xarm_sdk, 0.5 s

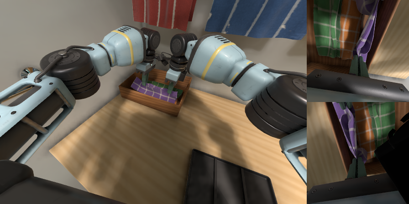R 637 24 113, 0 12 -99, 97 -24 -2, 3. L 675 162 110, -8 12 -99, -97 24 11, 3. Base. Head 12 45. Camera 215 17 446, 69 15 -71, 21 -98 0
right.set_servo_cartesian([636.6, 24.1, 113.1, -178.7, -6.5, 76.2])
right.set_gripper_position(25)
left.set_servo_cartesian([675.4, 162.4, 109.8, 173.7, 5.6, -104.5])
left.set_gripper_position(25)
base.move(0.0, 0.0, 0.0)
head.move(12.1, 44.9)

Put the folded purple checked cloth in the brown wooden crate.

right.set_servo_cartesian([654.4, 19.8, 98.0, -180.2, -7.0, 76.4])
right.set_gripper_position(34)
left.set_servo_cartesian([691.3, 158.7, 94.2, 178.0, 5.4, -104.1])
left.set_gripper_position(21)
base.move(0.0, -0.1, 0.0)
head.move(12.0, 45.0)
